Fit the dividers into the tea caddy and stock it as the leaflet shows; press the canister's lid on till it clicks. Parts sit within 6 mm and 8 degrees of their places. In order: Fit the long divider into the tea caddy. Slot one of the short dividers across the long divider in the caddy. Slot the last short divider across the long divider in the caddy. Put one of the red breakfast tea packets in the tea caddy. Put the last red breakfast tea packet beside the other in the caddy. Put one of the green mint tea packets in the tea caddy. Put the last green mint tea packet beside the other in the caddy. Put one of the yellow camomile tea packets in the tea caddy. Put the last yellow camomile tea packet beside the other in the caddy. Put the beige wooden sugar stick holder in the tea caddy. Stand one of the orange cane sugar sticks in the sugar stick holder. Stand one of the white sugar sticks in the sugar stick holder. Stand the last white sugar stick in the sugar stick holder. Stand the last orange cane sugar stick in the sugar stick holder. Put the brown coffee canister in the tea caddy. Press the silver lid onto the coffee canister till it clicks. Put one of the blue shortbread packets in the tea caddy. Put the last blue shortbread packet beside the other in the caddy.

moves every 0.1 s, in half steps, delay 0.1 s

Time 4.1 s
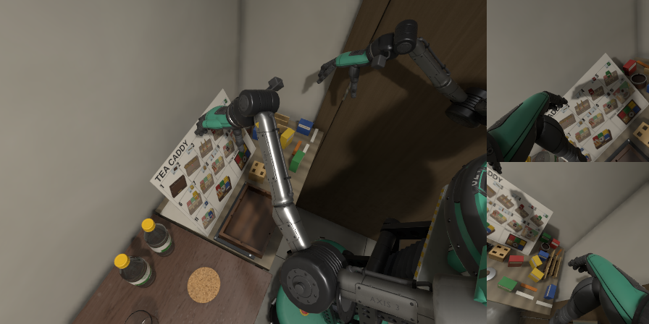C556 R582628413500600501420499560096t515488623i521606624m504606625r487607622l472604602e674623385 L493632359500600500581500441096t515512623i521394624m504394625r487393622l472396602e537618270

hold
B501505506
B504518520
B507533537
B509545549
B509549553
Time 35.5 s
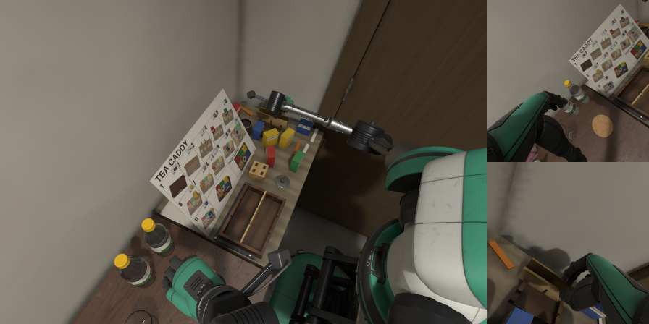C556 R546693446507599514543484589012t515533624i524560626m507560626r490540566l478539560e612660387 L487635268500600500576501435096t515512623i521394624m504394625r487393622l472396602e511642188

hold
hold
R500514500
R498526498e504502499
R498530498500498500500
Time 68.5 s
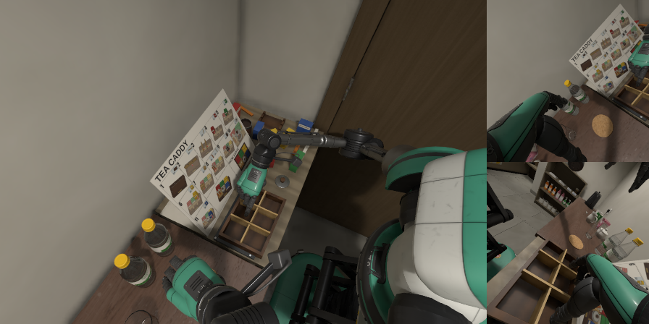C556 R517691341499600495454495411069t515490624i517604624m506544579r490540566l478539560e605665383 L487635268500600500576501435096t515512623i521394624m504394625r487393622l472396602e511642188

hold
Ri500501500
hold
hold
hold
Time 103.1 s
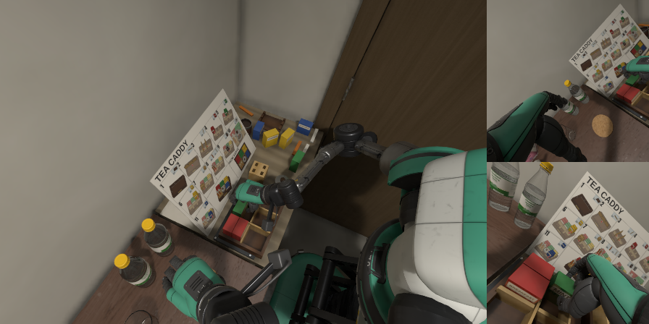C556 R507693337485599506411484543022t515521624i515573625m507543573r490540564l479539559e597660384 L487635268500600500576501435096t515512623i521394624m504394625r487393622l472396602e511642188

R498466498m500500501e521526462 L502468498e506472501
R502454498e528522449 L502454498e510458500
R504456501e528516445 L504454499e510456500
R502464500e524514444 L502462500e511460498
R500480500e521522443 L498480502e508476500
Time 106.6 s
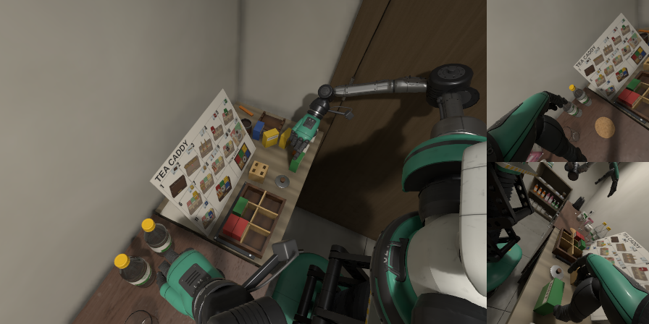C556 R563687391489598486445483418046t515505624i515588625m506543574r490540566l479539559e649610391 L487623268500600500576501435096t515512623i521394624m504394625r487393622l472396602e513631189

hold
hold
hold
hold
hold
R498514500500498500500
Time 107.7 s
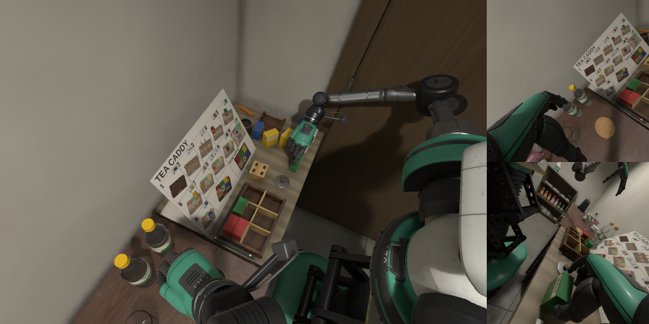C556 R563695391491599486449483416046t515505624i515588625m506543574r490540566l479539559e647618392 L487623268500600500576501435096t515512623i521394624m504394625r487393622l472396602e513631189

hold
Rt500505500i500498500
Rt500507500i500496500
Ri500496500
Rt500505500i500495500
Rt500504500i500495500
Rt500499500i500500499
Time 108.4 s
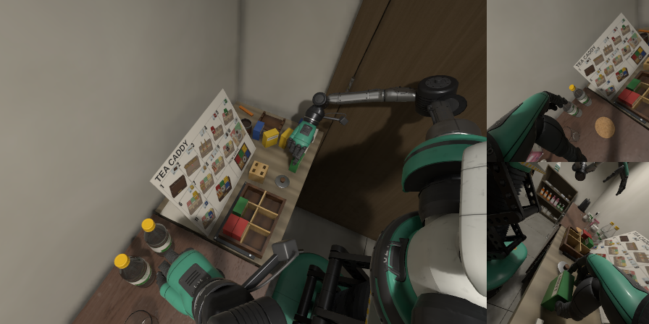C556 R563695391491599486449483416037t515512624i515584625m506543574r490540566l479539559e647618392 L487623268500600500576501435096t515512623i521394624m504394625r487393622l472396602e513631189

Rt500503500i500497500m500500499
Rt501508500i501493500m500500497r500500498l500500498
R498498498i501492500r500500497l501500497
R493484492t501509500i501491500m500500497
R485470483500498500500m500500497r500500497l501501497
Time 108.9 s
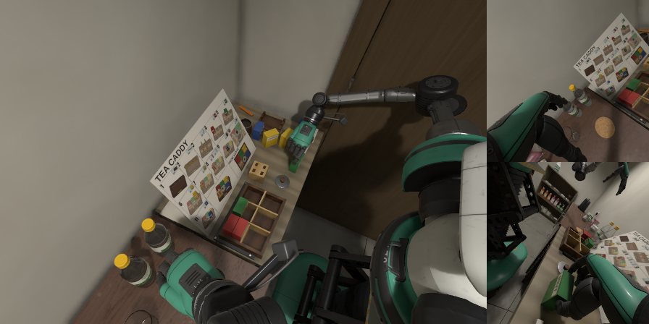C556 R562695390491599486449483416035t515513624i515582625m506543572r490540563l479539557e647618392 L487623268500600500576501435096t515512623i521394624m504394625r487393622l472396602e513631189

R469464465t500509499i500491499m500500497r500500497
R454462447500498500500m500500497l500500498
R445462435500496502500m500500497r500500497l500500498
R440466430500496502500
R436468427500496500500i501492500m500500497r500501497l500501498
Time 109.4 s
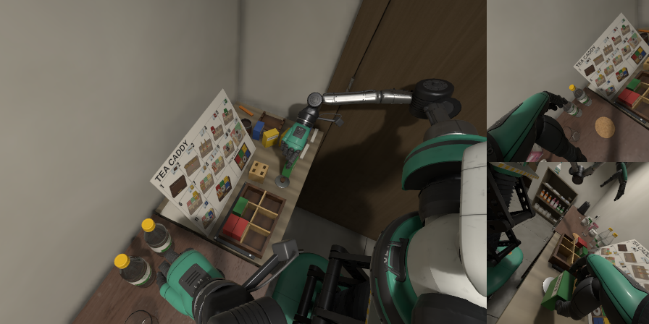C556 R552686377491599486451483414035t515513624i515582625m506543567r491540559l479540554e645621392 L487623268499600500576501435096t515512623i521394624m504394625r487393622l472396602e513631189

R436468425500496500500
R436470425500496500500m500500497l500501498
R436470425500496502500
R436472425500496502500m500501498r499501499l500501499
R437472423500496500500
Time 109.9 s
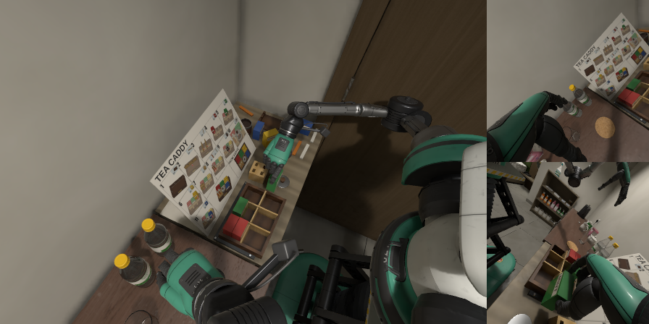C556 R534677357491599486454483413035t515513624i515582625m506543563r491541557l479541552e631636391 L487623268499600500576501435096t515512623i521394624m504394625r487393622l472396602e513631189

R437472423500496500500
R436474425500496502500t501509499m500501500r500502499e419522485
R443482432500496502500
R453492443
R472504461
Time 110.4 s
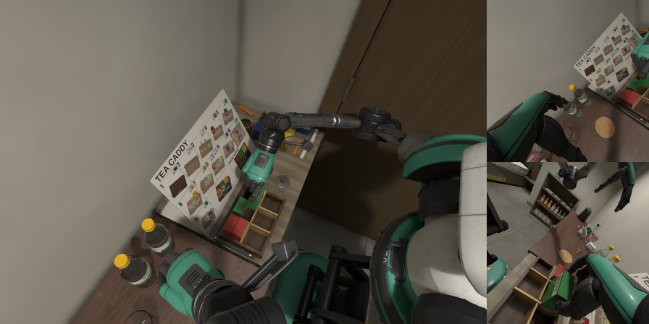C556 R518671338492599485458483411035t515514624i515582625m506545563r490543556l478542551e610645387 L487623268499600500576501435096t515512623i521394624m504394625r487393622l472396602e513631189

R486514481
R495512493
hold
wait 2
R502500500500498500500
hold
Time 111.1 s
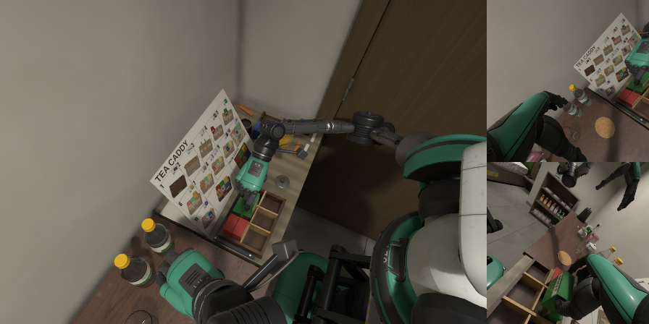C556 R515674334491599485458483411035t515514624i515582625m506545563r490543556l478542551e605647385 L487623268499600500576501435096t515512623i521394624m504394625r487393622l472396602e513631189

R500498500
hold
hold
hold
R499508504502500498500
R500516508
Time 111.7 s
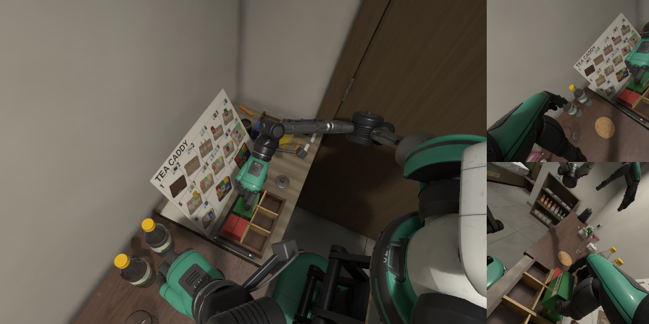C556 R515673334491599485458483411035t515514624i515582625m506545563r490543556l478542551e605647385 L487623268500600500576501435096t515512623i521394624m504394625r487393622l472396602e513631189

R499522506502502498500
R497526503
R498528500
R498528498
R500526498
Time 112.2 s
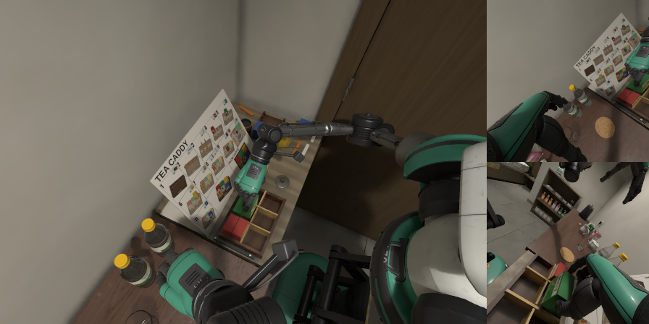C556 R514680335492599487457485411035t515514624i515582625m506545563r490543556l478542551e605648384 L487623268500600500576501435096t515512623i521394624m504394625r487393622l472396602e513631189

R502524500
R502528500
R502532500
R500530500
R500526500
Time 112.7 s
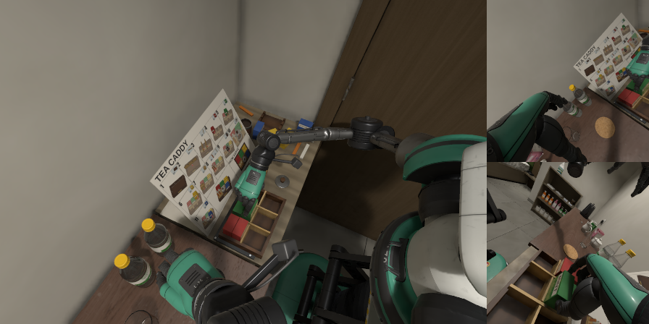C556 R514688335492599487457485411035t515514624i515582625m506545563r490543556l478542551e606651383 L487623268499600500576501435096t515512623i521394624m504394625r487393622l472396602e513631189

R500516500
hold
hold
R502506500498500502500
R502512500
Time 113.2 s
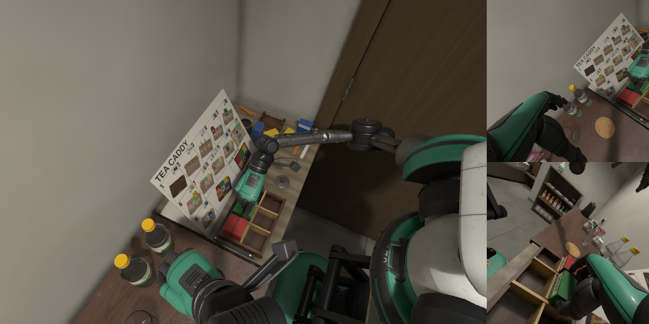C556 R514691335492599487458485411035t515514624i515582625m506545563r490543556l478542551e606652382 L487623268500600500576501435096t515512623i521394624m504394625r487393622l472396602e513631189

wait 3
Rt500504500i500495500
Rt500499500i500499500
Ri500501500
Rt500499500i500502500
Rt500499500i500503500
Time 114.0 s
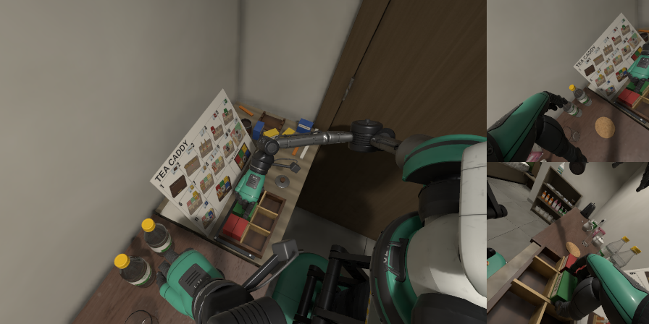C556 R514693335492599486458484411038t515512624i515583625m506545563r490543556l478542551e607653382 L487623268500600500576501435096t515512623i521394624m504394625r487393622l472396602e513631189

Rt500498500
R500490500
R500470500t500499500
R500460500500506500500t500505500i500494500m500498512r500497510l501497508
R498466500502518500500t500505500i500489500
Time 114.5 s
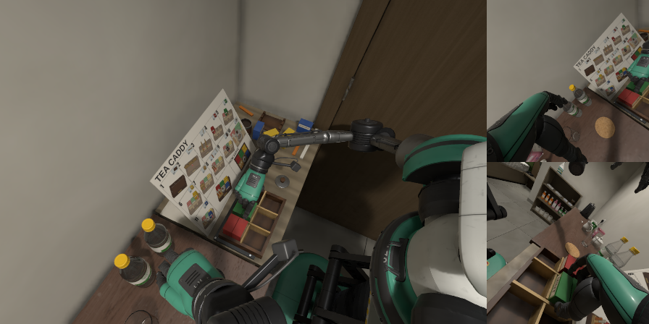C556 R514690335492599486458484411041t515510624i515586626m506545563r490543556l478542551e607652382 L487623268500600500576501435096t515512623i521394624m504394625r487393622l472396602e513631189

R501476506502530498500
R508484518502536498500t500503500i500495500e535480520
R516490532502538498500t500503500i500498500e546474522
R523494546502538498500t500503500
R528496557503538497500t500501500i500498500
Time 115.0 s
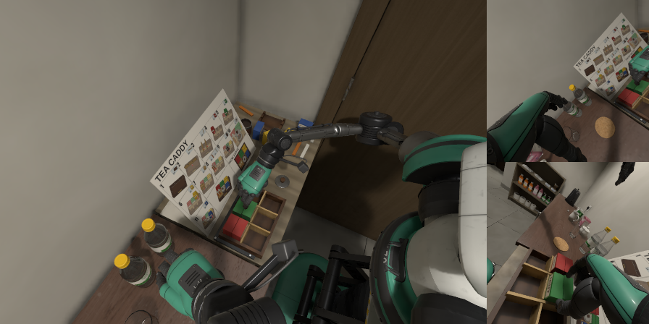C556 R516684339490599490435486425029t515516624i515575626m506543575r490540566l479539559e614647386 L487623268500600500576501435096t515512623i521394624m504394625r487393622l472396602e513631189

R531500564503536497500t500505499i500494499m500500498r500500499l500501499
R532500568503538497500t500502500i499500500m500501500r500500501l500501500
R536500571503538497500t500501500i500502500
R538500572503538497500i500503500r500500501l500500501
R537500574500538498500
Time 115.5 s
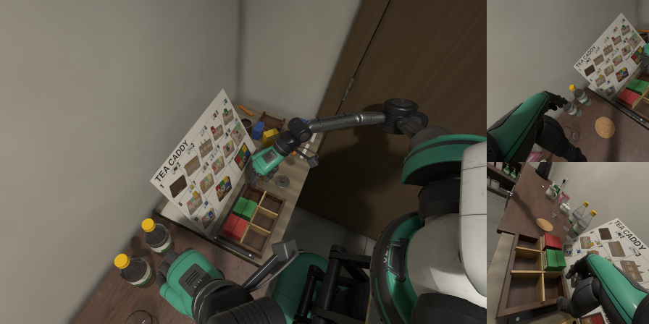C556 R524684357490599496413489452025t515519624i515574625m506544574r490540566l479539559e631637391 L487623268500600500576501435096t515512623i521394624m504394625r487393622l472396602e513631189

R535500573500538498500
R535500575501538496500
R537500574501538496500
R537500574501538496500
R535500573501538496500
